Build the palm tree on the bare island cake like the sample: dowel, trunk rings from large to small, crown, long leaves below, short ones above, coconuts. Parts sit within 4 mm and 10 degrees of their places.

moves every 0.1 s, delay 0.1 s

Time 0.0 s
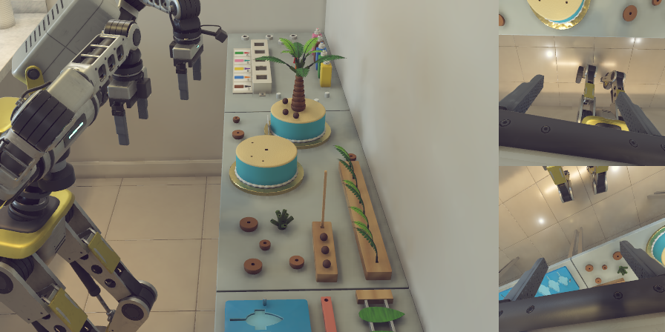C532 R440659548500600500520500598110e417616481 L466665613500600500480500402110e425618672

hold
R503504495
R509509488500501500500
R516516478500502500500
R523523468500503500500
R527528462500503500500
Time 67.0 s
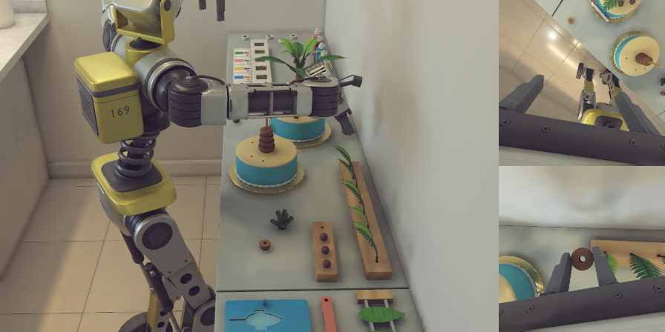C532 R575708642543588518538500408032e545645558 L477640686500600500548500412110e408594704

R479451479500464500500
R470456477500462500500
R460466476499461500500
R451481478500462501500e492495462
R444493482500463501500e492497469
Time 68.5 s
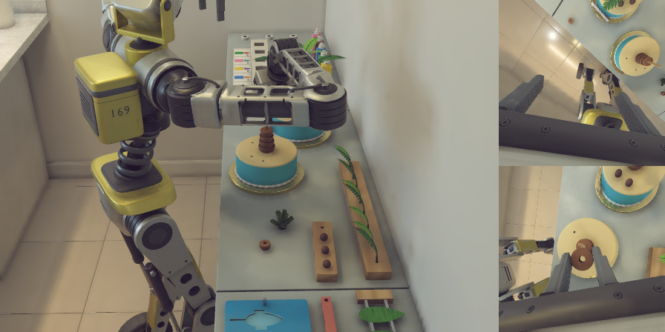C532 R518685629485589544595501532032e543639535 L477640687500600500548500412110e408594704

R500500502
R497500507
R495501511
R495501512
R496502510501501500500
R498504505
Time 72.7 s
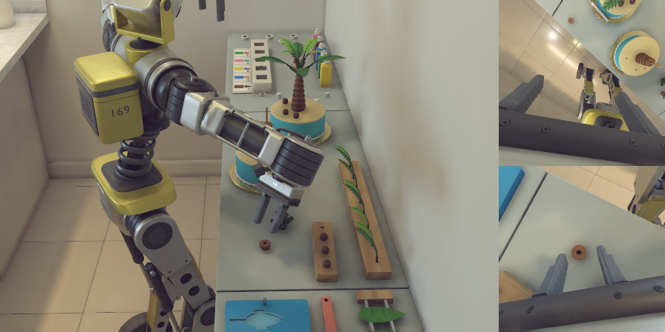C532 R512733549467588466428500570045e526653503 L477640687500600500548500412110e408594704

hold
hold
R499504501
R497509502500501499500
R497517501
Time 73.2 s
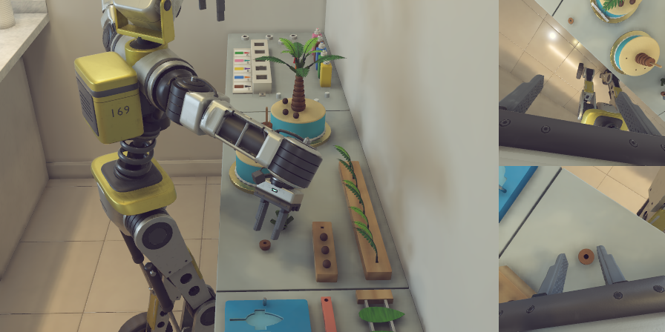C532 R512734548469588464425500566045e526653503 L477640687500600500548500412110e408594704

R499522500
R500520500
R500513500
hold
R500501500
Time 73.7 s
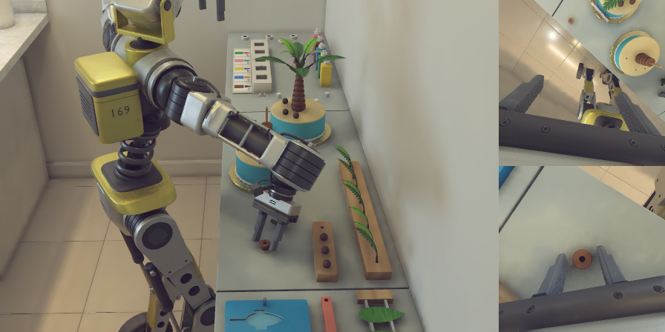C532 R512744548469588464426501567045e528657506 L477640687500600500548500412110e408594704

R500500500501500500481
hold
R500500500500500500500
hold
hold
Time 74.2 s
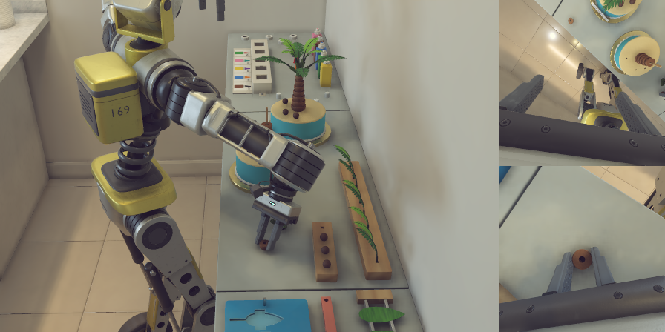C532 R512744548469588465426500567028e528657506 L477640687500600500548500412110e408594704

hold
R500492500
R500484500
R500480500
R500479503500502500500
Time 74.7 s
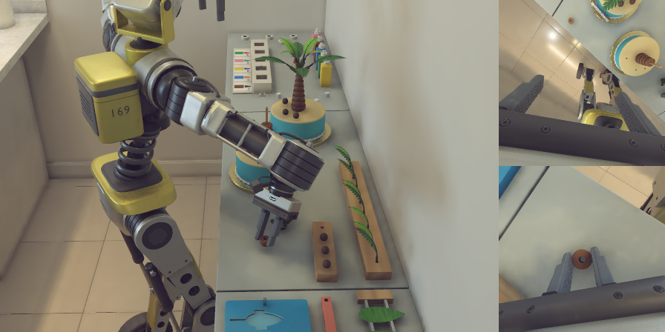C532 R512738548469588465426500567028e526655504 L477640687500600500548500412110e408594704

R500478515500511500500
R500477530500522500500
R500474543500531500500
R500470551500537500500e512494515
R500468554500540500500e512491516
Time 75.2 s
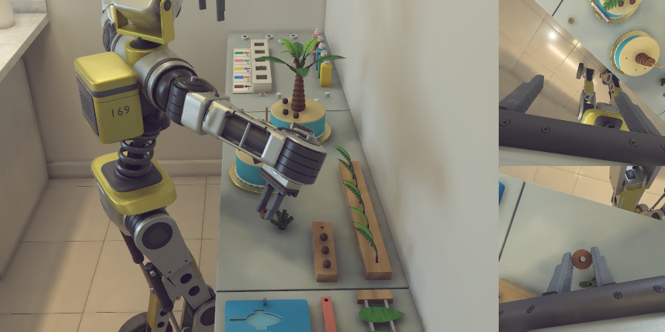C532 R512724565458589481461501592028e530653507 L477640687500600500548500412110e408594704

R501467555500540500500
R502467556500540501500
R503467556500541501500
R504467555500541500500
R504467554500540500500
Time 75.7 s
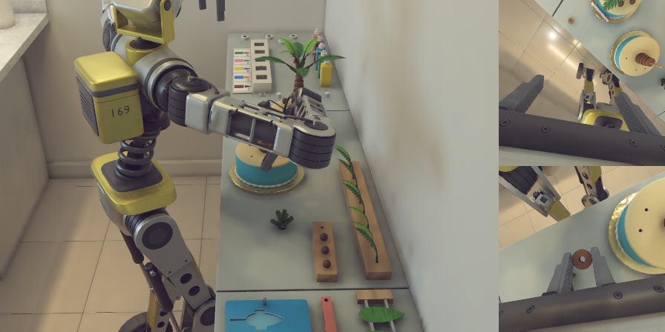C532 R514708592455589512527501596028e535649514 L477640687500600500548500412110e408594704

R504468554500540500500
R505468554500541500500e512484526 Le499500500
R506468552500539500500e512480529
R506471547501536500500e510481531
R505478536501529500500e507485526
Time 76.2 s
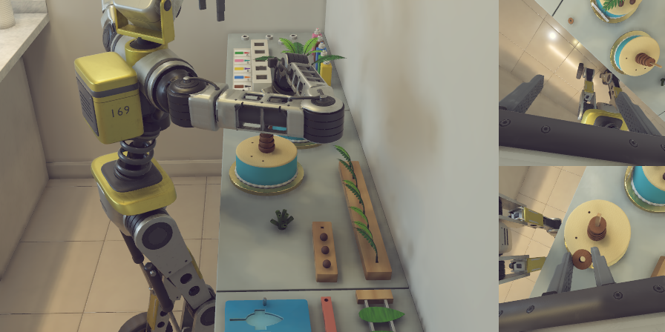C532 R517691621475589538584501554028e541642527 L477640687500600500548500412110e408594704

R503485524500520500500e504486521
R502493512500510500500
hold
hold
hold
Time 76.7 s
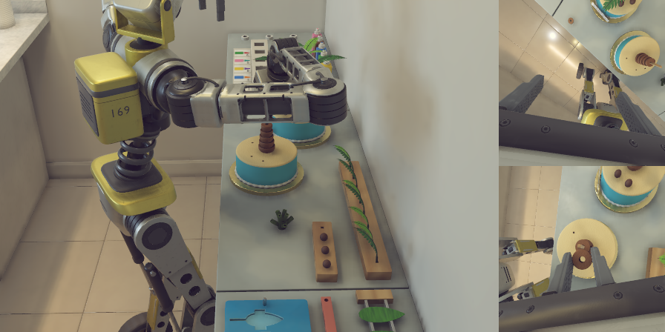C532 R518685630485589544595500532028e543637536 L477640686500600500548500412110e408594704

R499500500
hold
R498500502
R496500507
R495501511
R495501511501501500500
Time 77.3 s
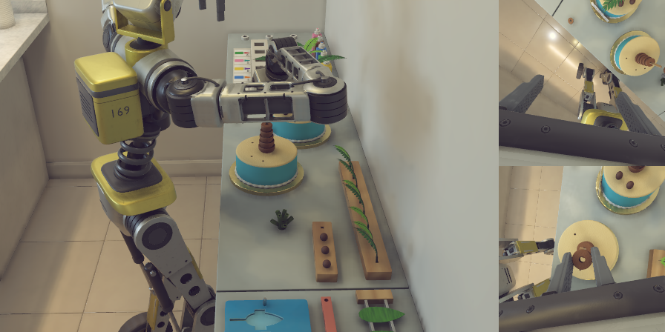C532 R517685632485589544595500532028e544636537 L477640686500600500548500412110e408594704

R496502508
R498504503
R500506501
R500507500
R500510500
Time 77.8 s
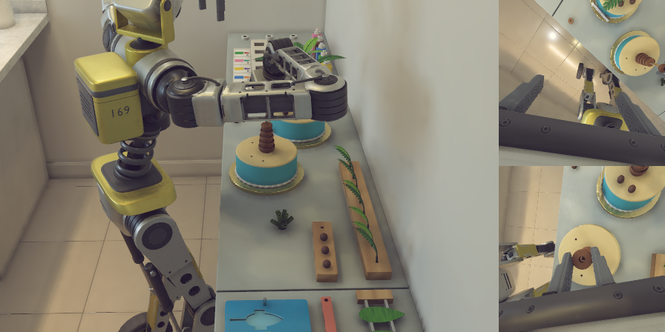C532 R516688635485588545595500531028e544638541 L477640687500600500548500412110e408594704

R500517500
R500522501
R499524501
R500521500
R500515499
